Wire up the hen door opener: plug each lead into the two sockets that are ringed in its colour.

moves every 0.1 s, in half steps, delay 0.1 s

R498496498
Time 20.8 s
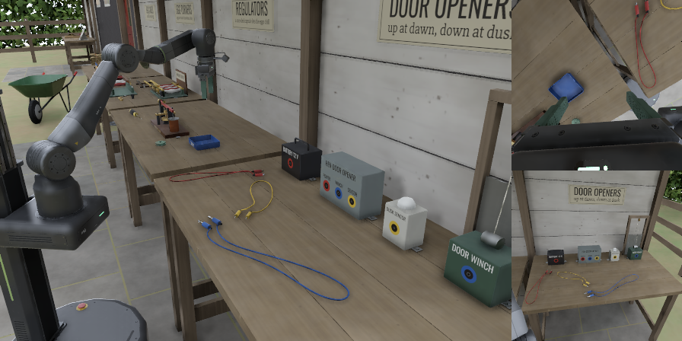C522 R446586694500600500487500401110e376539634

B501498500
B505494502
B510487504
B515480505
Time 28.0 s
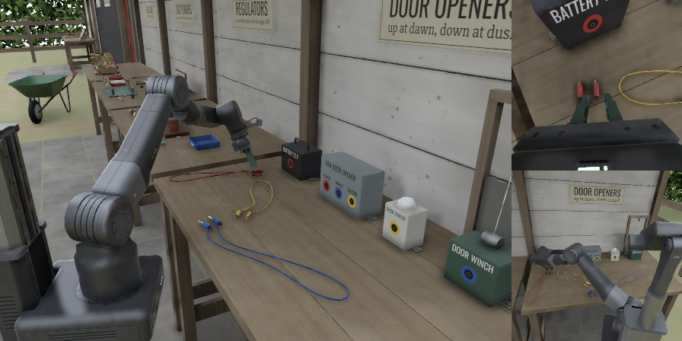C522 R495645632537593503510499400028e433556554

hold
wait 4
R496494499
hold
hold
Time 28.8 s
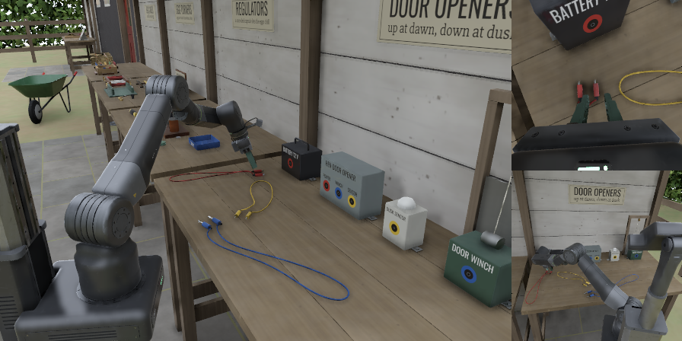C522 R495644632537593503510500401028e433555554

hold
R507512498
R513528500
R515532501
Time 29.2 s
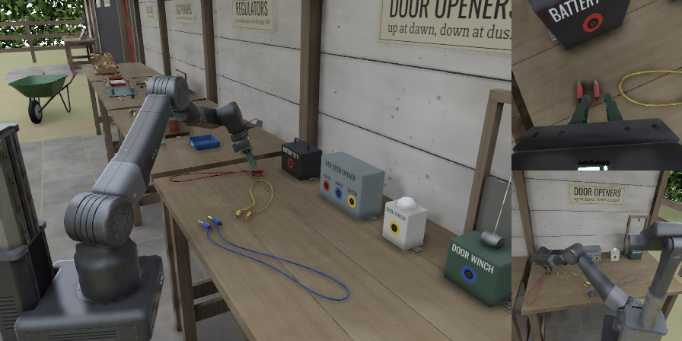C522 R496647632537593503510500401028e433556555

R513528500
R511526499
R509522499
R504512499
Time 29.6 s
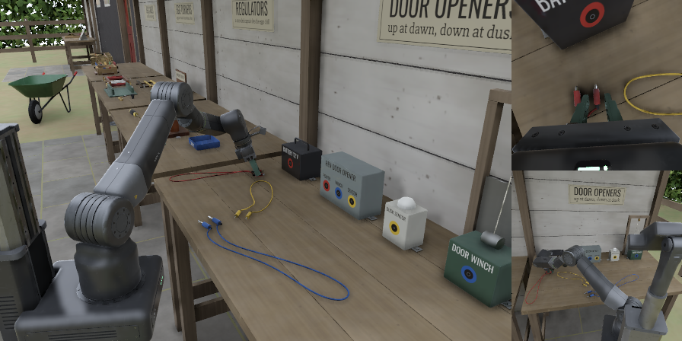C522 R499654633537593503510499401028e435561557

hold
hold
R499496497502500501472
hold
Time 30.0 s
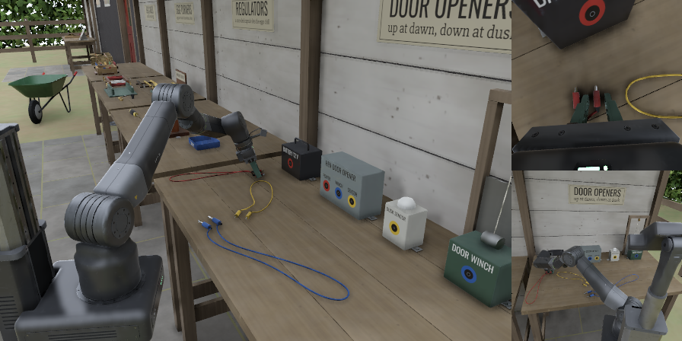C522 R499655633537593503510500401028e436562557

hold
hold
hold
hold
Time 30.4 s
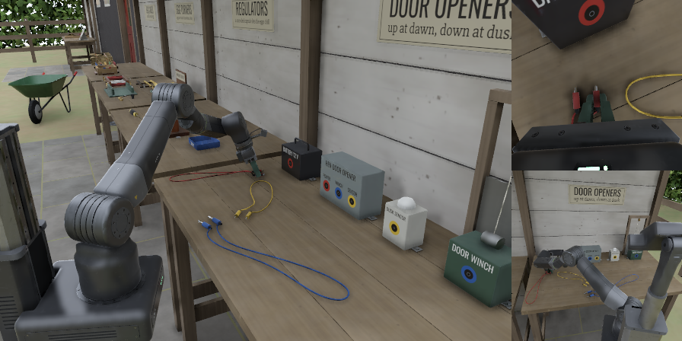C522 R499655633537593504510500401011e436562557

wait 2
R503472497
R507446492500496500500
R515422482500486500500
R524422474500476500500
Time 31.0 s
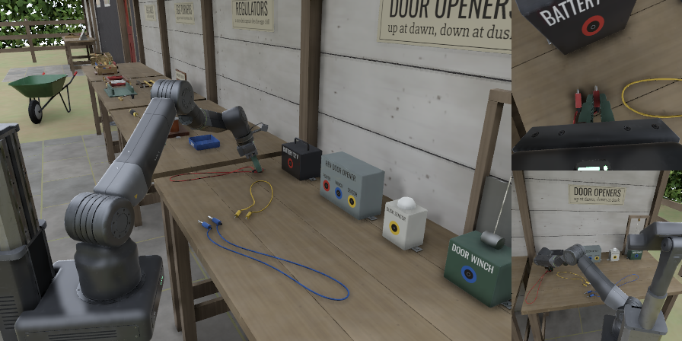C522 R500648632537593505513500401011e436559556

R546450471500464500500
R565490476500458500500
R570514492500470500500
R563518509500486500500
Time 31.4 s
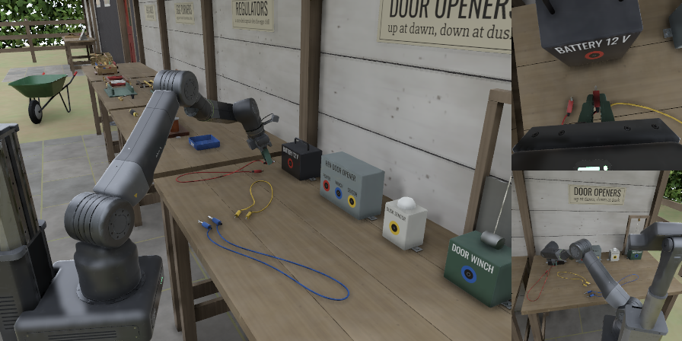C522 R512640627534593514538500407011e441551548

R550514515501494498500
R538508513
R521500507
R506496500500500500500
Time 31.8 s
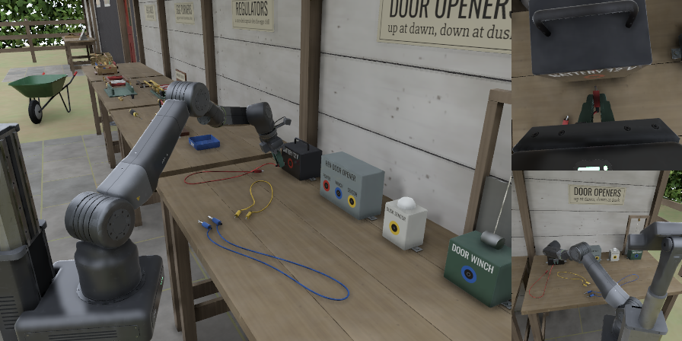C522 R522644630534593516542500409011e448560551

R499496497
hold
hold
hold
R505494504
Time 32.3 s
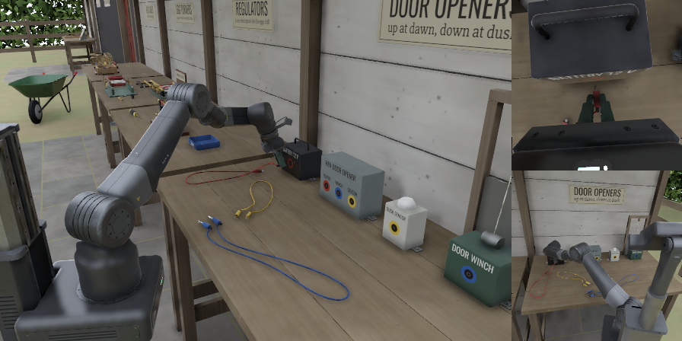C522 R522644630534593516542500409011e448561551

R513494506500498500500
R514496507
R513496506
R513496505
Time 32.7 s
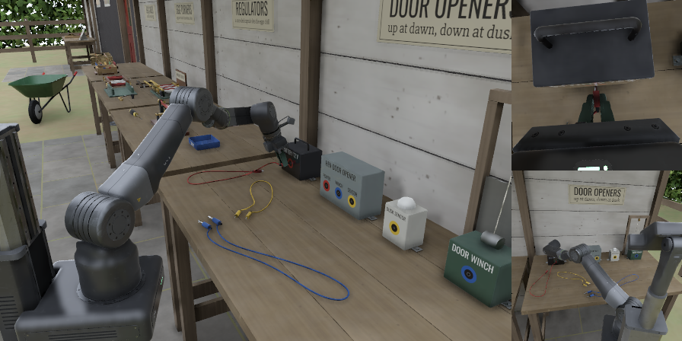C522 R525644632533593516543500410011e450564552

R515496505
R519496507
R522496510
R520496509
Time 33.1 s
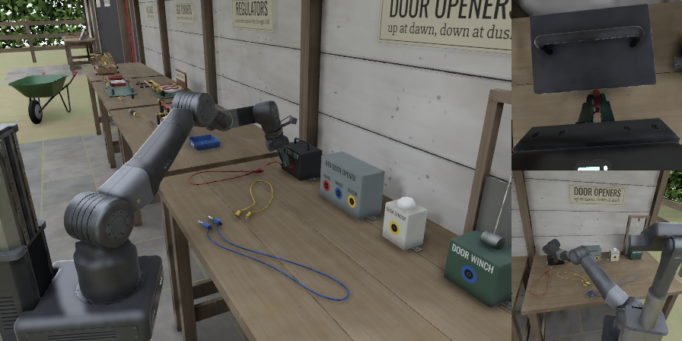C522 R527644633532593515543500410011e452568554

hold
R515496505504500495500
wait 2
R508496503
R503496499
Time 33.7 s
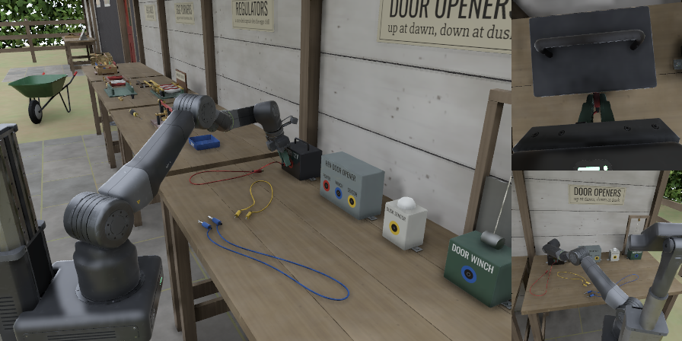C522 R527644633532594514542499409011e452570554

R499494497
R496494494
R494494494
hold
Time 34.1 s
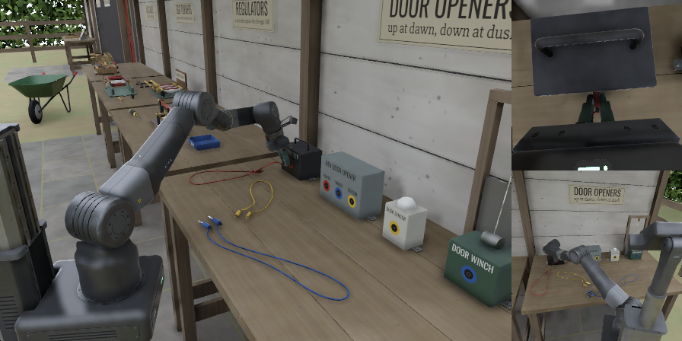C522 R527644633534593516543500410011e451567553

hold
R495494496500500500517
hold
hold
hold
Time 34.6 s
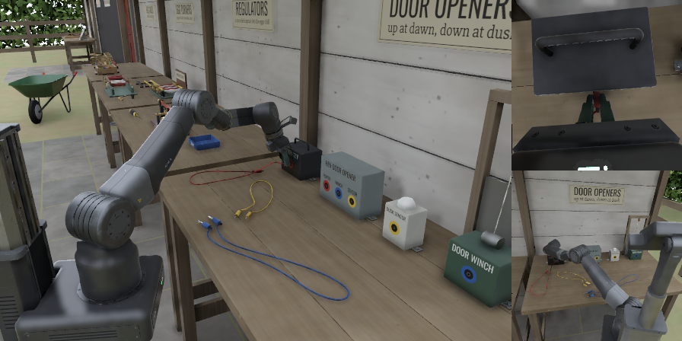C522 R527644633534593517543500410011e451566553

hold
hold
hold
hold
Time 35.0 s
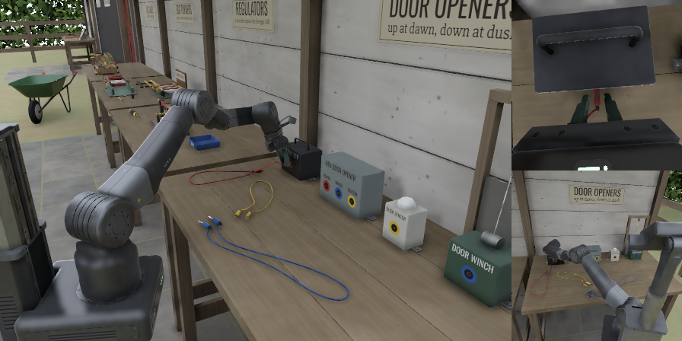C522 R527644633534593516543500410028e451566553

R497496497
hold
hold
R484478492
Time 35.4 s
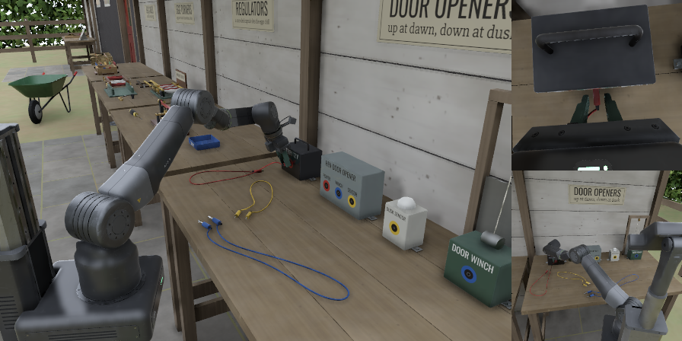C522 R526644633534593516543500410028e451566553

R466460488500502500500
R438450496500510500500
R416460509498520499500
R402476526498526499500
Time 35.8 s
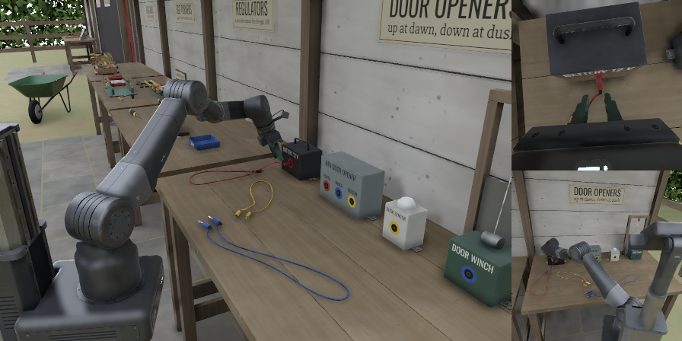C522 R519638632534593515540500408028e446558551

R398494537500530500500
R410514539500530500500
R429532533499526502500
R461540520499518502500
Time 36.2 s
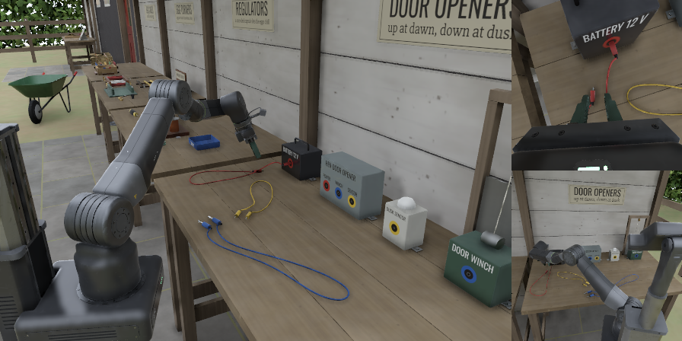C522 R497638640537593506517499401028e435559556

R489534509500508500500
R500518500
R501504498
hold
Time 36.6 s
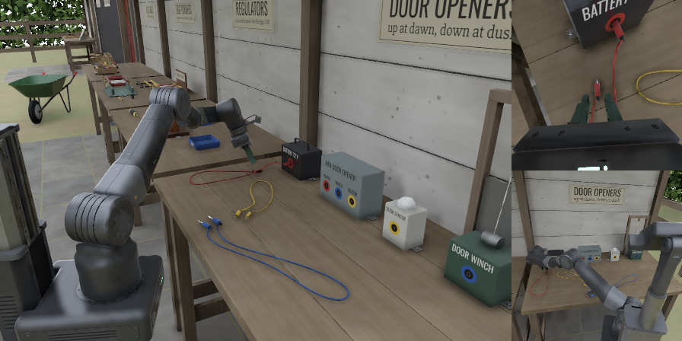C522 R494644642537593504511499401028e432565560

hold
R499496497
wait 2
R505512498
R511528498502502501500
R514534496
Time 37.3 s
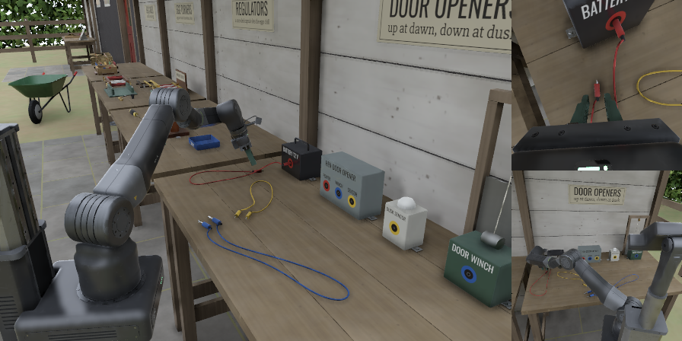C522 R495646642537593504511499401028e433566560

R511530498501502498500
R511524499
R509520499
R505512498
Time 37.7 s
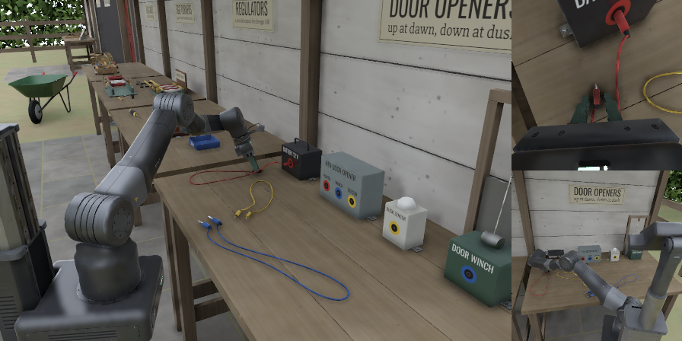C522 R498653642538593504510500400028e435570562

hold
hold
R499494497500500500472
hold
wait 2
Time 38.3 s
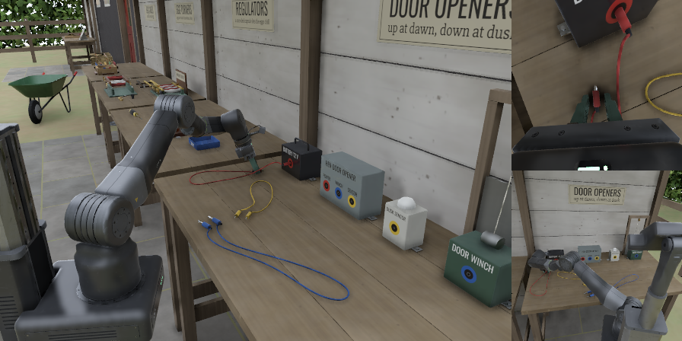C522 R498655642538593504510500401028e435571562

hold
hold
hold
hold
R505474487
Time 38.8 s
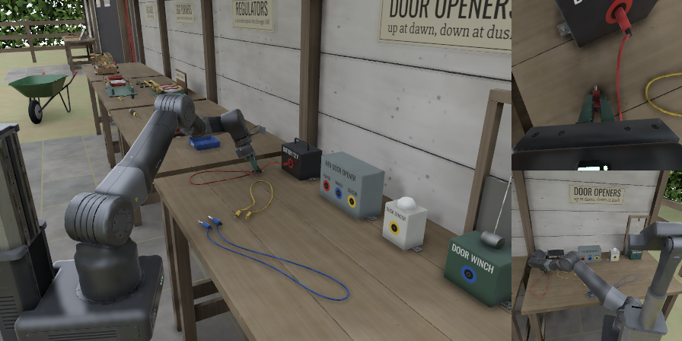C522 R498655642537593504510500401011e435571562

R514452471
R524438449502496501500
R533442429500492500500
R541454411500490500500
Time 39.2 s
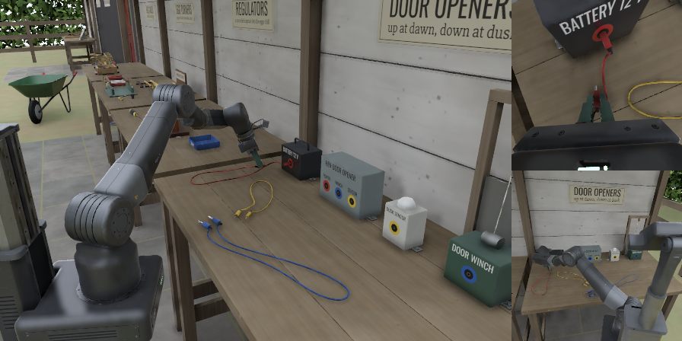C522 R502645634537593505512501401011e436562557

R548468396499486502500
R550476390499484502500
R553480389500484500500
R554486392498486499500
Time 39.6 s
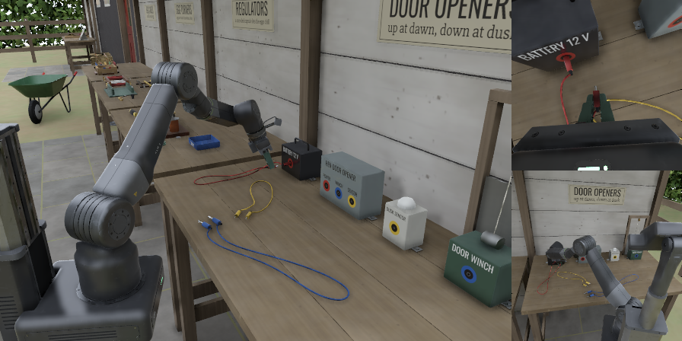C522 R513639612536593509523501403011e441545543

R556490392498486499500
R558496393500486500500
R561502392500486500500
R561508396500486500500
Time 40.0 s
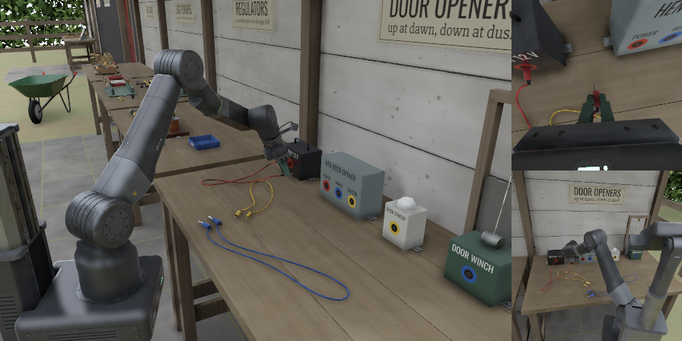C522 R526638589535593513533501406011e447535530

R562510405501488498500
R567512434500490500500
R568514468498494499500
R558512497
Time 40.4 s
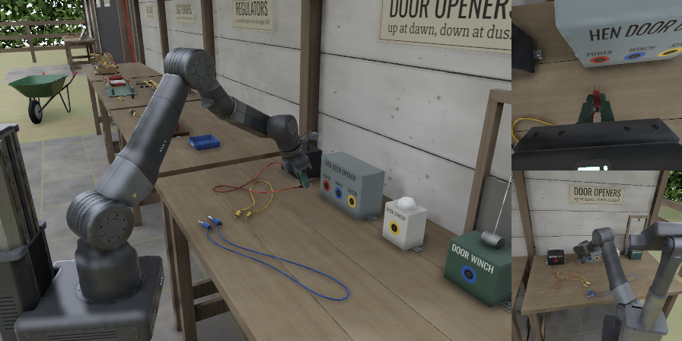C522 R540642572533593516542501409011e456534521

R542506508
R523500506
hold
hold
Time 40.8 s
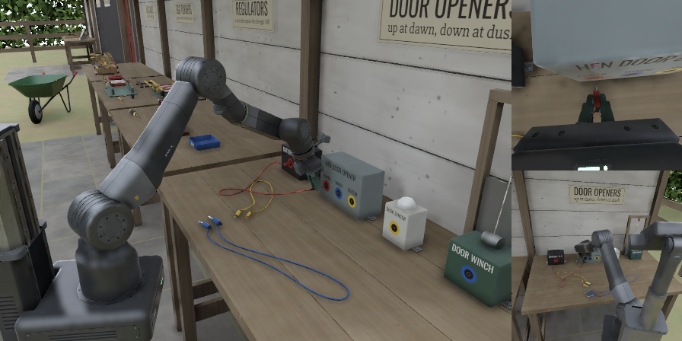C522 R549644573534593515542500409011e462540523

hold
hold
R505494504502498501500
R514494509
R516494510500498500500
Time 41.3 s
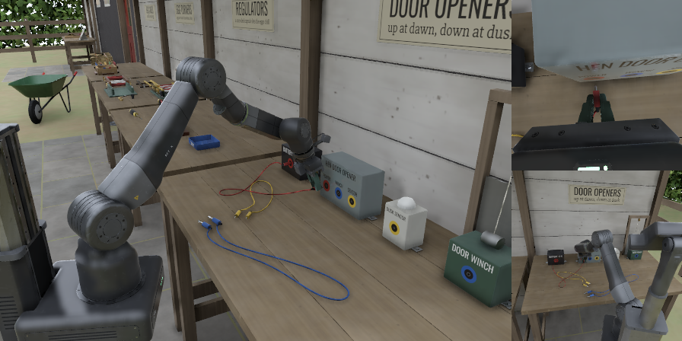C522 R549644574534593516542500409011e462540523

R514496507
R513496505
R514496507
R518496508
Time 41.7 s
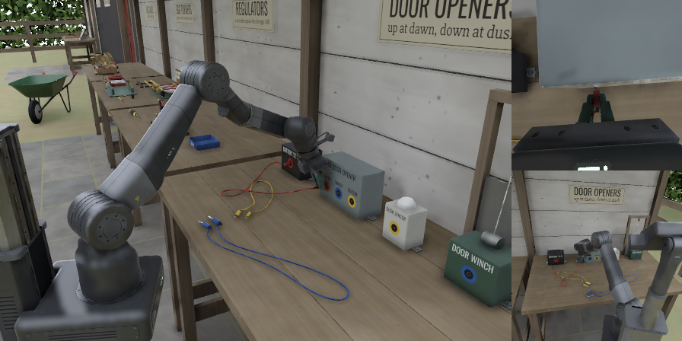C522 R552643576533593516543500410011e464543524

R522496510
R518496508
hold
hold
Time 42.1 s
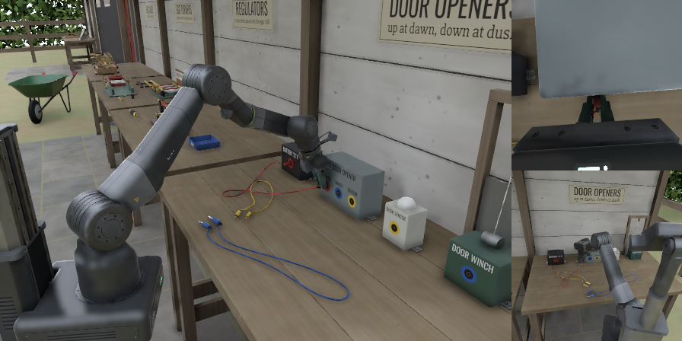C522 R554643576532594515543500410010e466545525

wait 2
R509496503
R504496501
R498496499
R495496496
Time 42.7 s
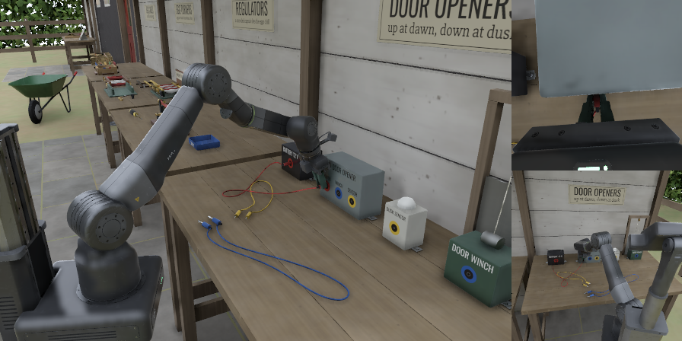C522 R554644576533593516543500410010e466544525

R495494496
R495494496
hold
hold
R495494496500500500517
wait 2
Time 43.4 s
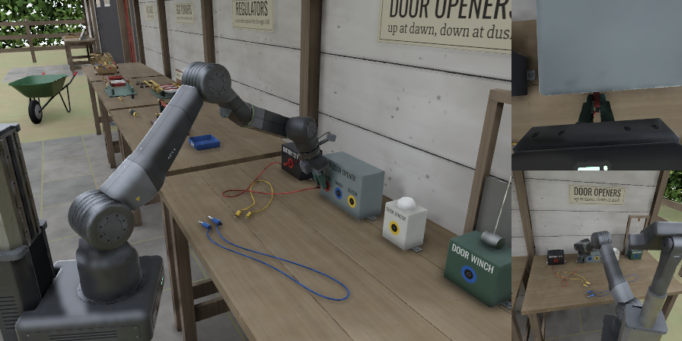C522 R554644576534593516543500410010e465543524

hold
hold
hold
hold
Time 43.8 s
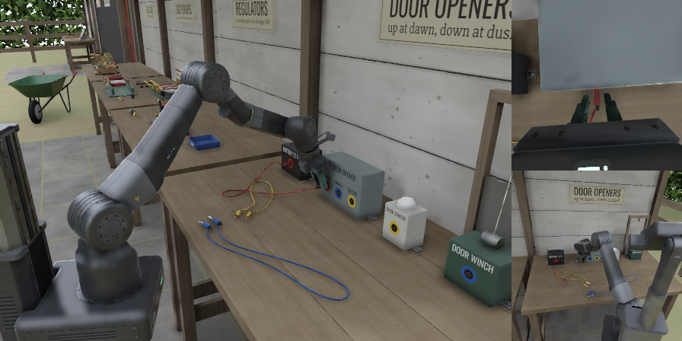C522 R553643576534593516543500410027e465543524

hold
R482476492
R462456483499504502500
R432446470498518506500
R407454462496534511500
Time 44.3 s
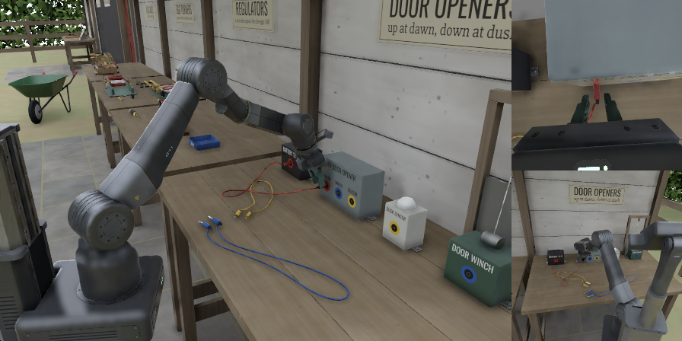C522 R549639574533593516542500409027e461539522

R400466459495550513500
R401480462497560516500
R411488465499562515500
R419492470499564510500
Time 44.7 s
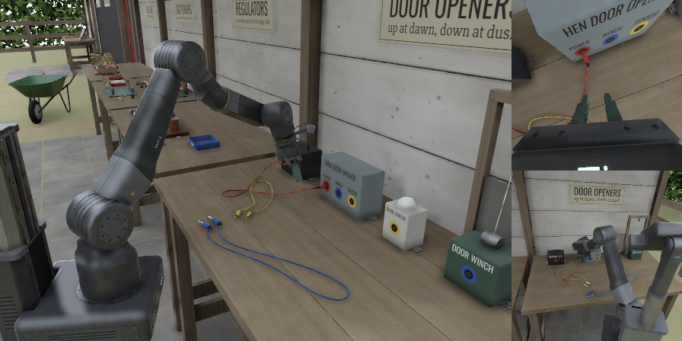C522 R529632567528596503509501400027e449528517

R431494474500564506500
R440494477501564503500
R450496481500564500500
R457498483498564499500
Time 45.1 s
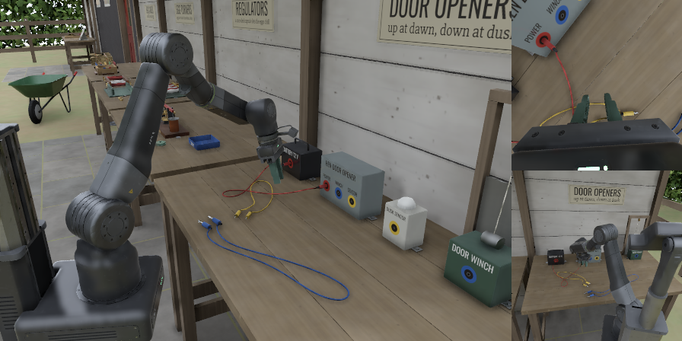C522 R515631562522597493468501405027e442524516

R463502485496564499500
R469502487495566496500
R472502488495564496500
R472502490495564496500
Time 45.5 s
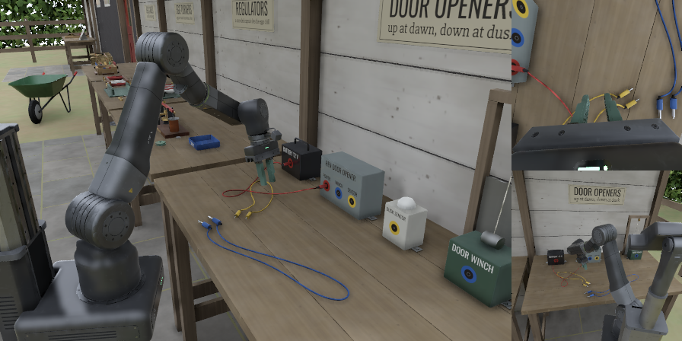C522 R506632558517597480423500436027e440524518

R472502490492564497500
R472504490492564497500
R472504490492564497500
R470506488494564500500
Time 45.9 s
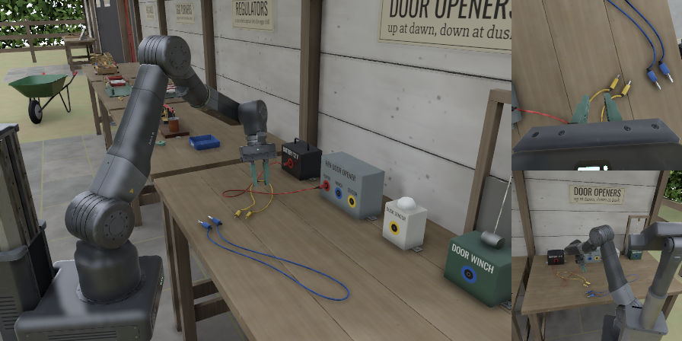C522 R500633556506595469402500479027e441526521

R469520485493560502500
R469536479493554502500
R477542480496536501500
R488538481498516499500
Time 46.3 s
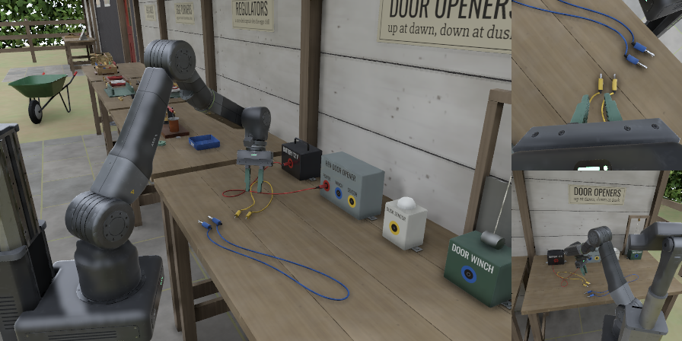C522 R494638554491593464403500524027e444529523

R493522489500504500500
hold
hold
hold
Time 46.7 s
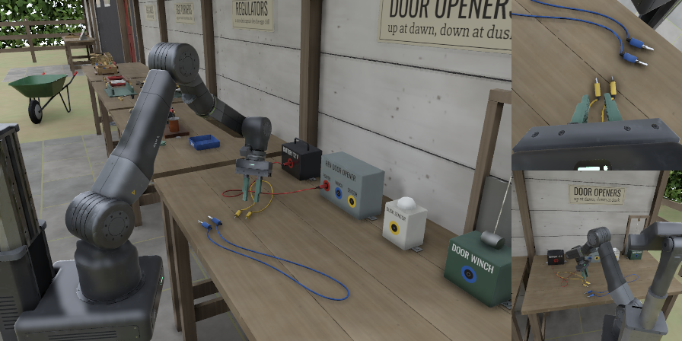C522 R492644551488593464405500531027e445531525

hold
R496512494
R493528489
R492534487
R492530487
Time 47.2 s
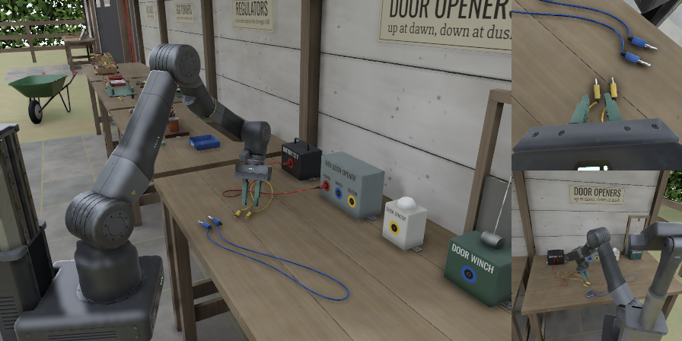C522 R491648550488593464405500531027e446532525

R494526487
R496522488
R496512492
hold
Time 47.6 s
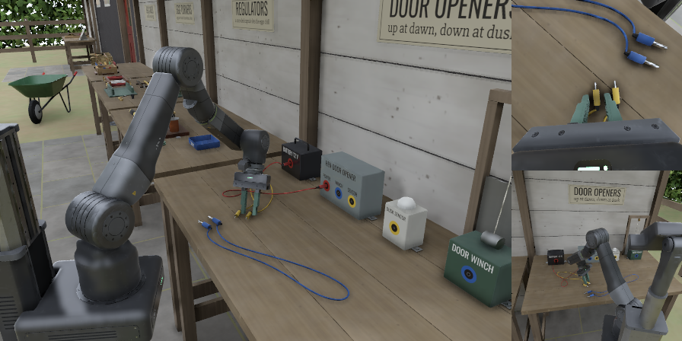C522 R490654548488593464405500531027e447534527

hold
R499496497500498500472
hold
hold
hold
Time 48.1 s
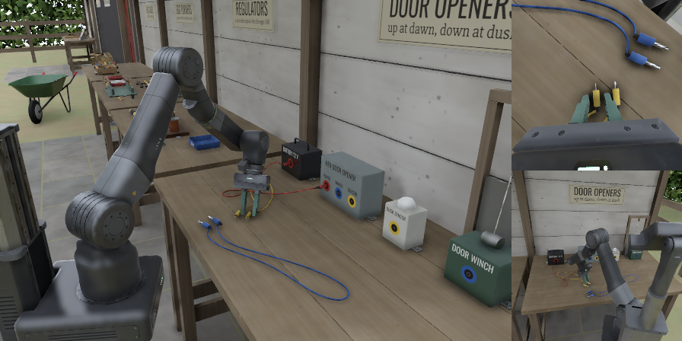C522 R490655548488593464405500530024e447534527

hold
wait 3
R512474496
R526452492503496499500
R536442487504480499500
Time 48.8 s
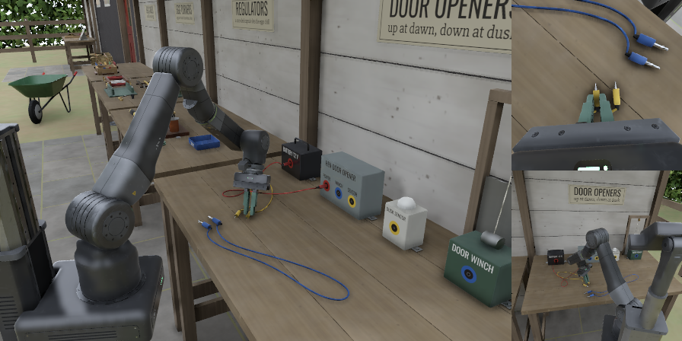C522 R491653548489593464405500530010e447533526

R539446484504462499500
R535462485504448499500
R529476484507440498500
R524484487507436498500
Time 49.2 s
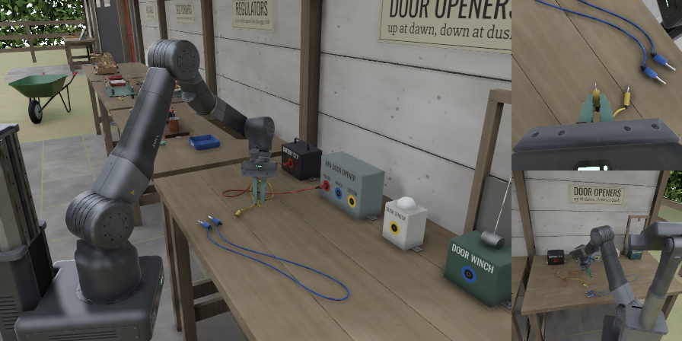C522 R499643545498594466400499505010e446528520

R524484487506436500500
R523484489508436503500
R523484489508436503500
R523482489506436502500
